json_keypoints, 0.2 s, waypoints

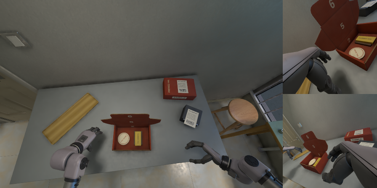R 234 -253 192, -15 85 -50, 99 17 0, 45, tips 15 17 124, 23 77 125, 5 76 125, -13 77 121, -35 78 110. L 306 270 137, 0 0 -100, -94 34 0, 90, tips 15 6 124, 25 -99 125, 5 -99 125, -15 -99 122, -38 -93 107. Base. Head 0 63. Camera 223 0 905, 45 0 -89, 0 -100 0
{"right": {"points": [252.3, -354.7, 252.8, 202.6, -258.1, 192.4, 266.3, -247.0, 192.3], "thumb": [14.8, 17.1, 124.4], "index": [23.2, 77.1, 125.0], "middle": [5.0, 76.5, 125.1], "ring": [-13.5, 77.1, 121.2], "little": [-34.5, 77.8, 109.7]}, "left": {"points": [305.7, 269.8, 257.3, 253.9, 288.6, 137.3, 357.4, 251.1, 137.2], "thumb": [15.3, 5.8, 124.3], "index": [25.3, -99.2, 125.3], "middle": [5.0, -99.2, 125.1], "ring": [-15.4, -98.8, 121.9], "little": [-37.8, -93.4, 107.4]}, "base": [0.0, 0.0, 0.000], "head": [-0.001, 1.101]}

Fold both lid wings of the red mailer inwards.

{"right": {"points": [255.8, -356.0, 252.0, 206.0, -259.0, 191.8, 272.2, -248.0, 192.0], "thumb": [14.8, 14.6, 124.3], "index": [23.2, 79.0, 125.0], "middle": [5.0, 79.5, 125.1], "ring": [-13.4, 79.1, 121.2], "little": [-34.8, 79.9, 109.7]}, "left": {"points": [308.6, 275.0, 258.2, 257.6, 289.3, 137.9, 358.5, 253.3, 138.6], "thumb": [15.3, 2.8, 124.3], "index": [25.3, -96.7, 125.3], "middle": [5.0, -96.7, 125.1], "ring": [-15.5, -97.4, 121.9], "little": [-37.3, -91.9, 108.4]}, "base": [0.1, 0.0, 0.000]}
